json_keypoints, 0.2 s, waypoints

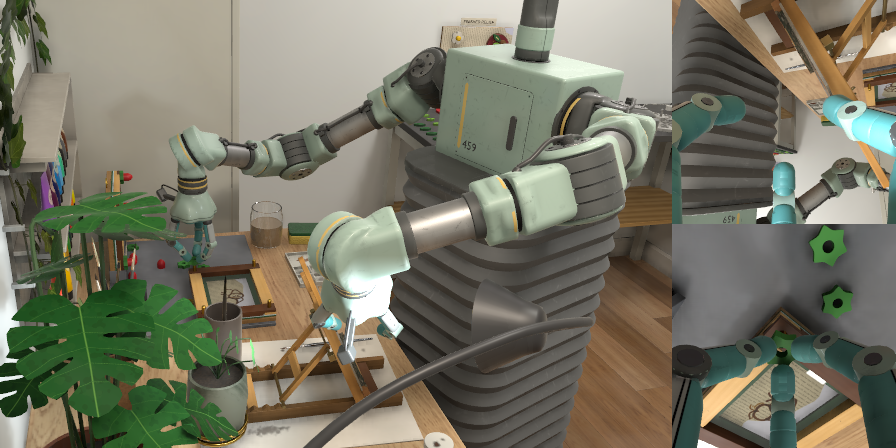R 508 -407 74, 0 0 -100, -99 14 0, 14, tips 0 -15 145, 13 7 144, -14 7 145. L 507 156 235, -49 -45 -75, 87 -35 -36, 61, tips 0 39 147, 33 -19 146, -33 -19 146. Base. Camera 1058 807 763, -55 -72 -42, -81 58 6
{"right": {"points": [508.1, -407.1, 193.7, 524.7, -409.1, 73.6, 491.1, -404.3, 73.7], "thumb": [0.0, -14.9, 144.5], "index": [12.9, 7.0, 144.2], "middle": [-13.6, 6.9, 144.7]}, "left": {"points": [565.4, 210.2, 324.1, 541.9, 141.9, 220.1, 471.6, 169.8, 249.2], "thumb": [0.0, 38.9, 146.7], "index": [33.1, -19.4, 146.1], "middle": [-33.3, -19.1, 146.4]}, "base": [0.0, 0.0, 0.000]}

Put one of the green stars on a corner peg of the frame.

{"right": {"points": [506.8, -407.1, 188.0, 517.1, -408.2, 68.0, 497.3, -405.3, 68.0], "thumb": [0.0, -10.0, 142.0], "index": [4.9, 2.9, 139.9], "middle": [-4.1, 2.3, 140.0]}, "left": {"points": [565.2, 210.1, 324.2, 541.7, 141.7, 220.2, 471.3, 169.7, 249.4], "thumb": [0.0, 39.0, 146.6], "index": [32.9, -19.5, 146.0], "middle": [-33.6, -19.6, 146.1]}}
